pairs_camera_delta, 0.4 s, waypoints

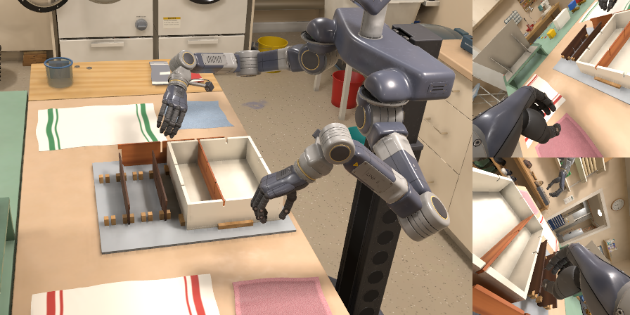R -201 -77 1773, -37 92 11, 27 22 -94, 18, tips 15 30 124, 21 64 126, 3 63 125, -12 63 121, -27 66 110. L 86 128 1353, -6 85 52, 99 10 -4, 25, tips 15 -27 124, 21 -67 125, 4 -67 125, -12 -68 122, -28 -70 109. Base. Camera 1007, 7 -86 -51

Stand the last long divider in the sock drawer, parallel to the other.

R: position x=-50 y=-15 z=+33 rotation rx=-1.2 ry=-22.6 rz=-5.2 grip=-1 thumb thumb_x=+0 thumb_y=+0 thumb_z=+0 index index_x=+0 index_y=+0 index_z=+0 middle middle_x=+0 middle_y=+0 middle_z=+0 ring ring_x=+0 ring_y=-1 ring_z=+0 little little_x=+0 little_y=+0 little_z=+0 | L: position x=+0 y=+1 z=+0 rotation rx=-0.2 ry=-0.2 rz=-0.2 grip=+1 index index_x=+0 index_y=+0 index_z=+1 middle middle_x=+0 middle_y=+0 middle_z=+0 ring ring_x=+0 ring_y=+0 ring_z=+0 little little_x=+0 little_y=+0 little_z=+0 | base forward=+1 left=+0 turn_left=+0.0
